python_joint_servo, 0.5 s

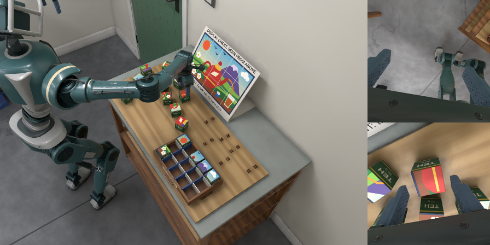R joints 97 60 -112 72 -82 76 42, 512 -451 892, 0 0 -100, -51 -86 0, 64. L joints -19 129 24 102 126 -83 24, 414 358 1104, 0 0 -100, 0 -100 0, 110. Torso joints 381. Base. Camera -322 -1051 2011, 48 35 -81, 59 -81 0
right.servo_j([1.692, 1.042, -1.949, 1.264, -1.426, 1.334, 0.729])
right.gripper.move(0.064)
left.servo_j([-0.338, 2.249, 0.414, 1.774, 2.193, -1.443, 0.421])
left.gripper.move(0.110)
torso.move(0.381)
base.move(0.000, 0.000, 0.000)

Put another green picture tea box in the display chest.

right.servo_j([1.628, 1.033, -1.950, 1.249, -1.429, 1.265, 0.724])
